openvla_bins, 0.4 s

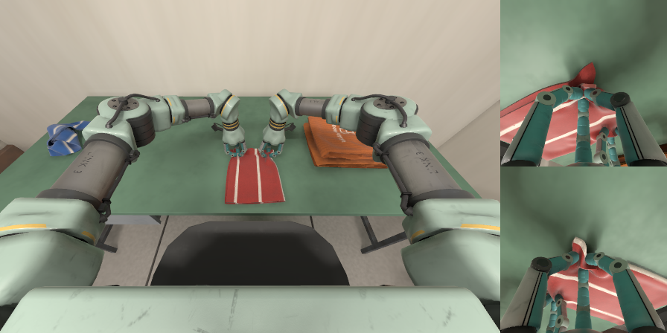R 82 -58 731, -10 61 79, 0 79 -61, 16, tips 0 -17 147, 9 6 147, -17 9 147. L -54 -59 732, 10 61 79, 0 -79 61, 3, tips 0 10 146, 9 -5 144, -8 -5 147. Base. Head 0 52. Camera 1363, 0 -61 -79

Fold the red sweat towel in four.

128 128 128 128 127 129 59 128 150 112 103 114 101 153 114 104 128 128 128 129 130 128 67 128 126 124 126 129 125 131 129 123 128 128 128 128 128
